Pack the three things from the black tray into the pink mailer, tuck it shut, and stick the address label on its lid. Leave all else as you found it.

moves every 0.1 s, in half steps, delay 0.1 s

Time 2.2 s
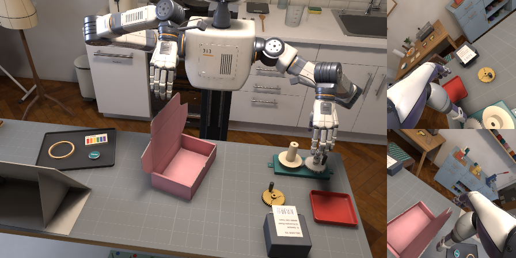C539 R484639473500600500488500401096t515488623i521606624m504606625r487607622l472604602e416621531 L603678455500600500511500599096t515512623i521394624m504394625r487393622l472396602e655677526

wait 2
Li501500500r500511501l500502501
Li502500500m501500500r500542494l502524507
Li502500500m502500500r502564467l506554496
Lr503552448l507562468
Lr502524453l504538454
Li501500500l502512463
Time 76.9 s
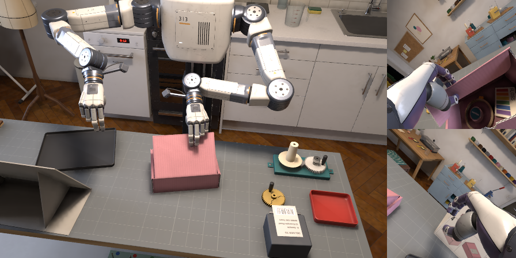C539 R426673463503597474512474404030t515524624i524569626m506569625r490540566l479539559e368628562 L504697471506588453489548587017t515470624i523438624m506438624r490458559l478459553e581665502

L499556521462500496500t500495499i500501500m500500501r500499498e481548526
L497552520466500495500t500498500i500500501m500499501e481552531
L499534513479500496500t500499500i500499501r500500501l501501501e489536523
Re499494501 L499516504490500499500t500499500r500501502l501501502
Lt500498499i500501499m500501499r500501503l501501503
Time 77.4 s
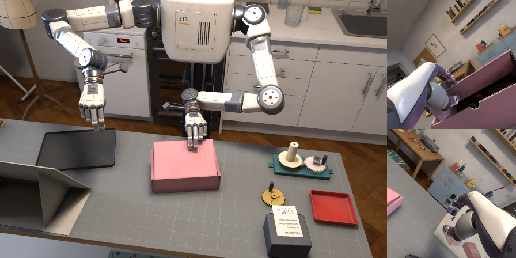C539 R426674463503597474512474404030t515524624i524569626m506569625r490540566l479539559e368628562 L504707475508572431491569571023t515474625i524436626m506435625r490457557l478459552e577674507

Lm500501500r500501503l500501503
L501502499t500497500m500501500r500501503l500501503
Lt500497500r500501503
Lt501492499i500504500m500504499
R500500503 Lr500500499l501499499
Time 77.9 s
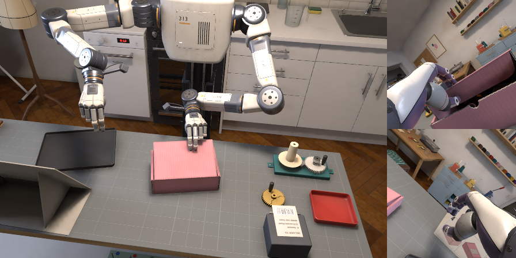C539 R426674463503597474512474404030t515524624i524569626m506569625r490540566l479539559e368627562 L504707475508572431491570571027t515476625i524434625m506434626r490459562l478460556e577674507

Lt500494499i499503500m500503499
Lt500495499m500502499
Lt500496499i499502499r499500500
Lt500497499i500502499r500500501l500501501
Lr500500502l500501502
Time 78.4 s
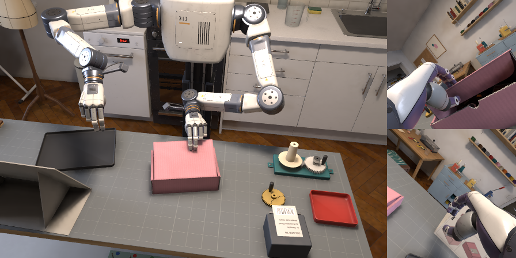C539 R426674463503597474512474404030t515524624i524569626m506569625r490540566l479539559e368627562 L504707475508572431491570571026t515475625i523434626m507434626r490459561l479460555e577674507

hold
Lt501493498i500503499m500503499
L500502500503500500500t500493499
L500500500516500501500t500498500i500501500m500501500e511510508
L499498501527500504500t500502500i500499500m500499500e519516515
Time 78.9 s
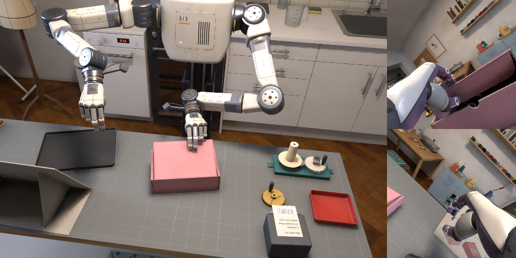C539 R426674463503597474512474404030t515524624i524569626m506569625r490540566l479539559e368627562 L504707475508573432491569572027t515476624i524434625m507434626r490459563l479461557e577674507

L500496503535500504500t500503500i500497500m500497500
L499496504537500505500t500504500i500495500m500496500
L499496504537500505500t500508499i499487499m500488499r500500501l500500501
L499498504537500505500t500508499i499487499m499488499r500500502l500500502
L499500504534502505500i499489499m499490499
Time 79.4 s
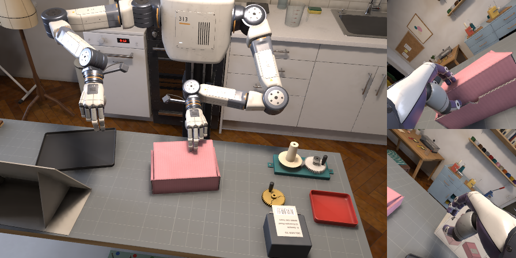C539 R426673463503597474512474404030t515524624i524569626m506569625r490540566l479539559e368628562 L504707477505590457488544589048t515486625i524423625m507423626r490459563l479461557e581676509

L500500506530502504500t501500500i500498500m499498500r500500502
L500502506530500504500t500497500i500503500m500502500r500501501e504494496
L500506506530500504500m500505500e504486490
L499508504530500504500t500498500m500506499l500500501
L500510503530500504500
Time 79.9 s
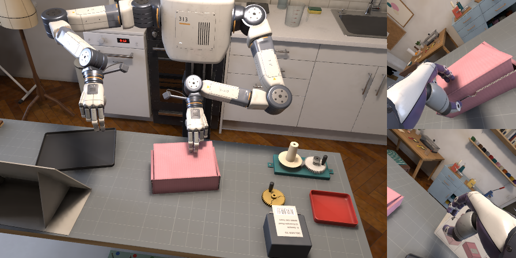C539 R426674463503597475512474404030t515524624i524569626m506569625r490540566l479539559e368628562 L503708479502598482488518598053t515487624i523420625m506417625r490460566l478461559e582675509

L500512500530500504500m500505500
L501514499530500504500m500504500
L500516500523500502500m500504500
L500520500514500503500m500503500
L500518500507500501500
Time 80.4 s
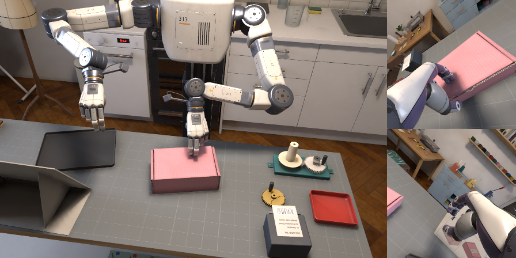C539 R426674463503597474512474404030t515524624i524569626m506569625r490540566l479539559e368628562 L503711480499600505488495599050t515486624i523420625m506423625r490460566l478461560e583675509

L500514500i501501501m500498501
Le500496497
Li501501501
Lm500498500
Lm500498500
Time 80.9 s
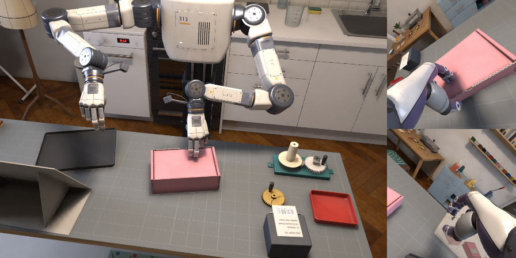C539 R426673463503597474512474404030t515524624i524569626m506569625r490540566l479539559e368628562 L503712480498600506487494599050t515486624i524420626m506422625r490460566l478461560e583675509

Lm500497500
R499500499 L501500499t500495500i500505500m500505500
L507482496501502499500m500505500
L527472478496502499500t500495500
L559474451487502499500t500496500i500505500m500504500
L584486434480504497500t500496500
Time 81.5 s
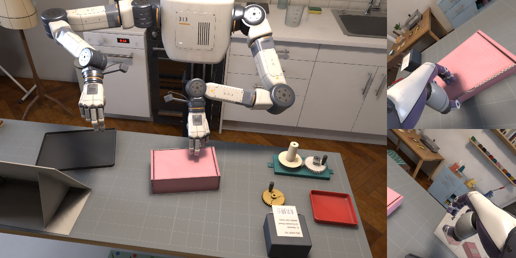C539 R426674463503597475512474404030t515524624i524569626m506569625r490540566l479539559e368628562 L505709479499600505488495599042t515482624i524425626m506426625r490460566l478461560e585673509

L595492425479506496500t500498500i500502500m500501500e589462520
L594494426479506499500t500492499i500504499m500504499r500499499l501500498e587460526
L592496425479504499500t500498500i500502500m500501500r500500501l501500500e581464531
L591496427479504499500t500493499i500504499m500504499r500500499l500500499e574468536
L592496425479504499500t500503500i500498500m500499500r500500501l500500501e568468536
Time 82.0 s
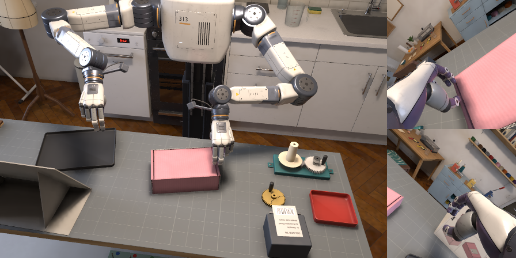C539 R426673463503597474512474404030t515524624i524569626m506569625r490540566l479539559e368628562 L527707460501599488492512599030t515475624i524431625m506430625r490460565l479461559e606665514

L594494426479506499500
L594496426479506499500t500504501m500498501
L594496426479504499500
L592498428477504500500
L591496427477504500500
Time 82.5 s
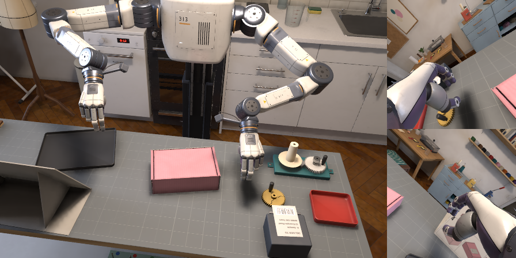C539 R426673463503597474512474404030t515524624i524569626m506569625r490540566l479539559e368628562 L551706441501596470497530595034t515478624i524429625m506429625r490460566l479461560e620658523

L591496427477506500500e526482522
L592496425480506500500e520484517
L594496426480504500500e513490513
L573498442483504500500e506500508
L539500471e501502504
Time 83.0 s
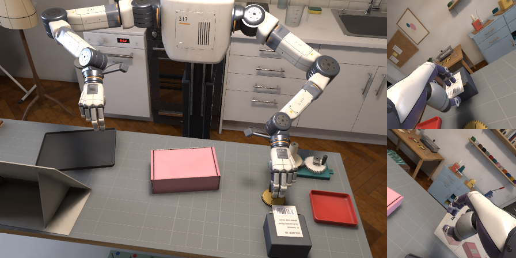C539 R426673463503597474512474404030t515524624i524569626m506569625r490540566l479539559e368628562 L574704421499589454501546589034t515478625i524429625m506429625r490460566l479461560e626654528

Le501502501
hold
hold
hold
hold
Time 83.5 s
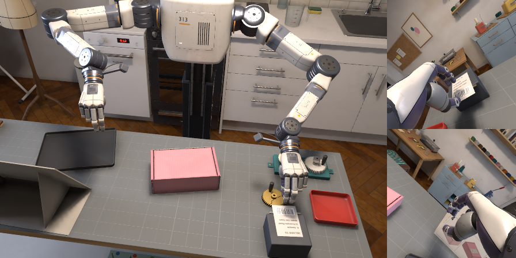C539 R426674463503597475512474404030t515524624i524569626m506569625r490540566l479539559e368628562 L579704417499587450502550587034t515478625i524429625m506429625r490460566l479461560e627654529

L500500500
L500498503
hold
hold
hold
L500522497499498501500
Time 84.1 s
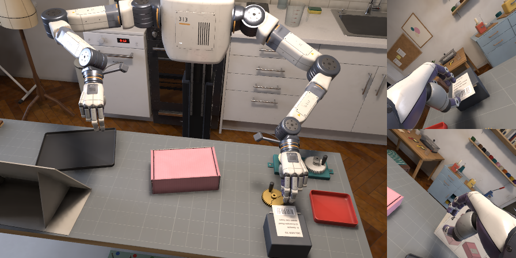C539 R426673463503597474512474404030t515524624i524569626m506569625r490540566l479539559e368628562 L579704418499587450502550587034t515478625i524429625m506429625r490460566l479461560e627654529

L499542496
L498552490
L500540486
L500526480
L500512477
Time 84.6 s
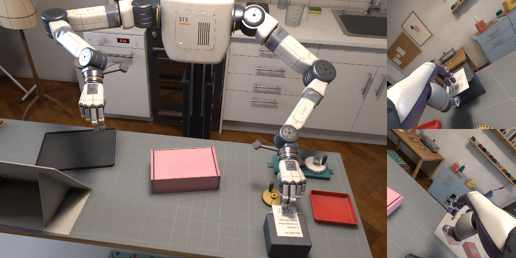C539 R426674463503597475512474404030t515524624i524569626m506569625r490540566l479539559e368628562 L579712416499586450501550586034t515478625i524429625m506429625r490460566l479461560e624659528

L500500475
L498500476
L498500484
hold
L500500500
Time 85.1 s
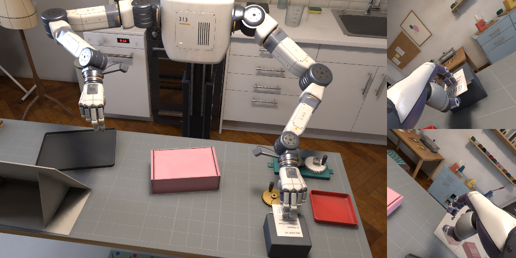C539 R426674463503597475512474404030t515524624i524569626m506569625r490540566l479539559e368628562 L578714410499586450501550586034t515478625i524429625m506429625r490460566l479461560e620661524

hold
hold
L500496500t500494500i500504500m500505500
L500490500501500499500
L501488501t500494500i500504500m500505500
L501488501t500495500i500504500m500505500
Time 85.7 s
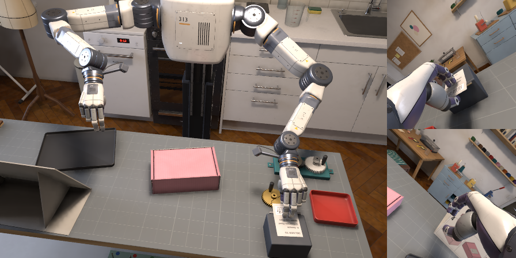C539 R426674463503597475512474404030t515524624i524569626m506569625r490540566l479539559e368628562 L579713410499587450501550587027t515474625i524432625m506432625r490460566l479461560e620660524

L501488501t500495500i500504500m500505500
L500486500t500496500i500504500m500505500
L500488500t500495500i500504500m500505500
L500488500t500495500i500504500m500505500
Lt500495500i500504500m500505500
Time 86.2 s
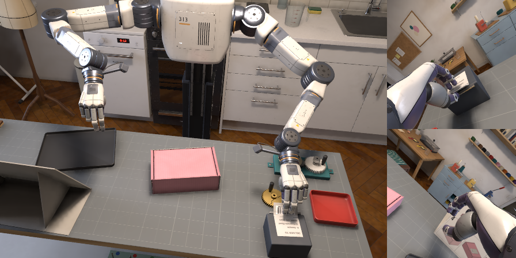C539 R426674463503597475512474404030t515524624i524569626m506569625r490540566l479539559e368628562 L579710411499587450501550587014t515467625i524437625m506440626r490460566l479461560e621658524

Lt500495500i500504500m500506500
Lt500495500i500504500m500506500
Lt499495499i500504500m500505499
Li500505500
L500492494i500505500m500501499
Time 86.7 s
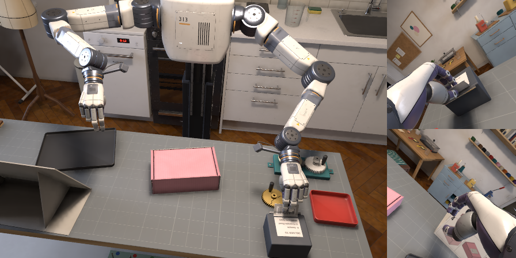C539 R426673463503597474512474404030t515524624i524569626m506569625r490540566l479539559e368628562 L579709411499587450501550587000t515460625i524443625m506447626r490460566l479461560e622658524

L500476486t500499499i500505500e500482489
L500460477t500494498i499501499m500503498l500500499e500474486
L500452475t501488496i499503498m500506497r500500497l500500498e497474480
L498444473t502483494i498504497m499508496l501500497e498472482
L498434470t501485495i499505498r500500497e497466477
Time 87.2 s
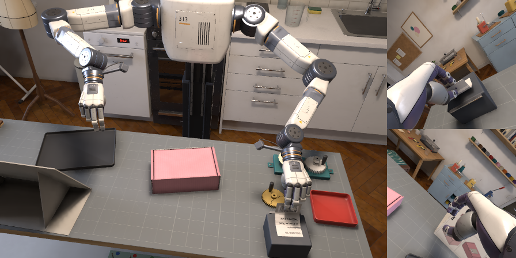C539 R426673463503597474512474404030t515524624i524569626m506569625r490540566l479539559e368628562 L579702407499587450501550587000t515460624i524447625m506447625r490460566l479460559e621654522

L488426480497498500500i498506497r500500497l501500498e498468482
L465428502t501487495l500500498
L438444529494498500500r500500497l500500498
L419462552494496500500r500500497l500500498
L408480566494496500500
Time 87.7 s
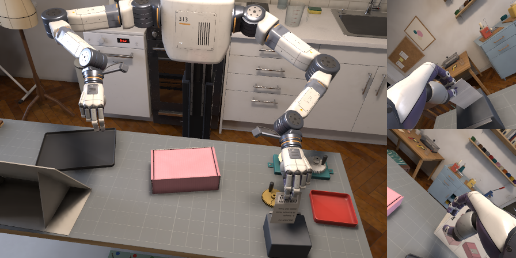C539 R426673463503597475512474404030t515524624i524569626m506569625r490540566l479539559e368628562 L572686405500586448500552586000t515458624i523446625m505448625r491460561l479460555e621648518

L406484571494496500500r500499497l500499498e487518496
L405490572493496499500e480520489
L405490572492496500500e471524483
L402496572494496500500r499499499l500499498e462532479
L402498572494496500500e453536477
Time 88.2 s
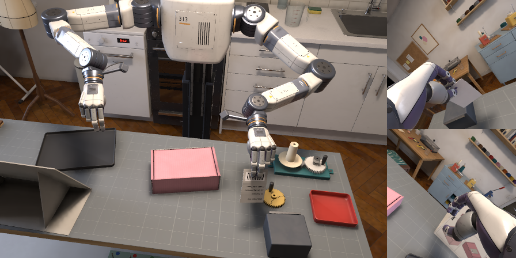C539 R426674463503597475512474404030t515524624i524569626m506569625r490540566l479539559e368628562 L549682423502582443497557582000t515458624i523446625m505448625r491459557l479459553e617653517

L405502572493496499500e444540474
L404506574493496499500r500499499e436544474
L405508572493496499500e427544474
L403510571494496500500e419544477
L405516572494496500500e411546480
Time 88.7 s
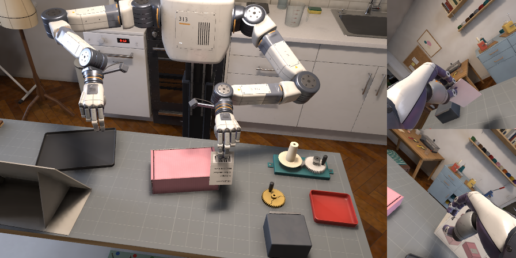C539 R426673463503597475512474404030t515524624i524569626m506569625r490540566l479539559e368628562 L525682441504579438495562578000t515458624i523446625m505448625r490458556l478459551e603663511

L405518572493496499500e406546484
L405520572493496499500e399544489
L405520569493496499500e397540494
L426514556e417530500
L461508529497498500500e455514501
